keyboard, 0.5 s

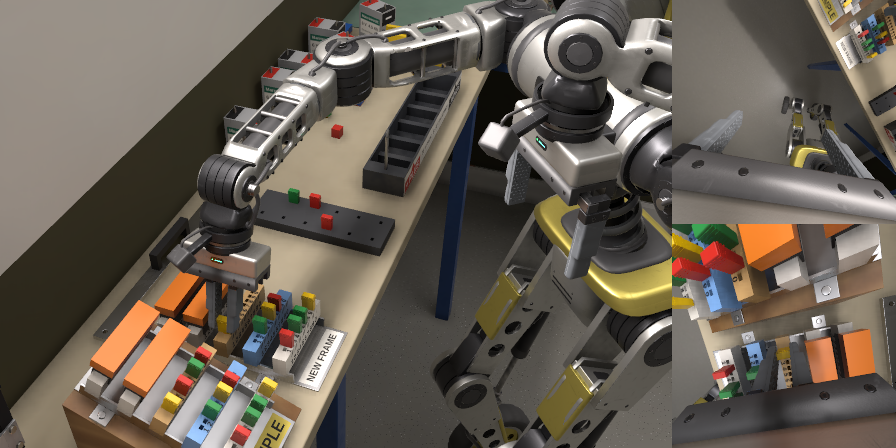R -158 800 755, -9 97 -22, -93 0 36, 17. L 208 513 610, 0 100 0, -32 0 95, 110. Base. Camera 1735, 0 64 77, 100 0 0

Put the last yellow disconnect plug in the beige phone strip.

R> r10 w1 x17
